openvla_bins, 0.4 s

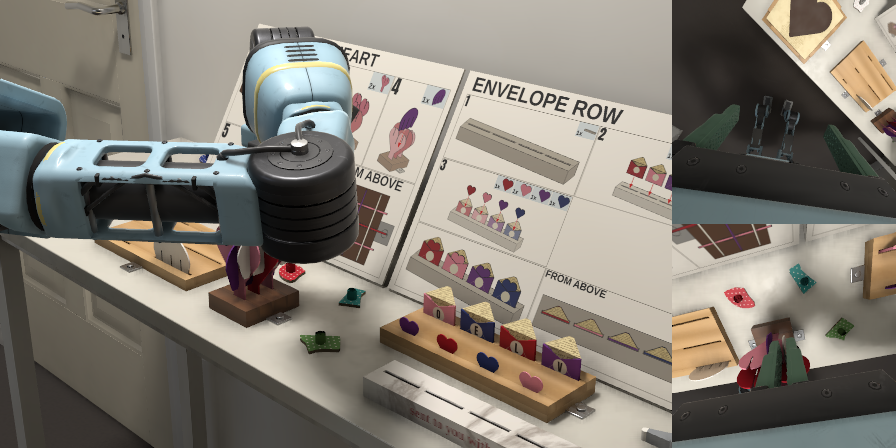R -61 1 1302, 0 93 37, 69 27 -68, 8. L -515 -270 1398, 1 93 38, 95 10 -28, 110. Base. Camera 1400, -1 -93 -38

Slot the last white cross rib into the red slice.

123 99 120 128 100 117 21 128 128 128 128 128 128 255 128 128 128
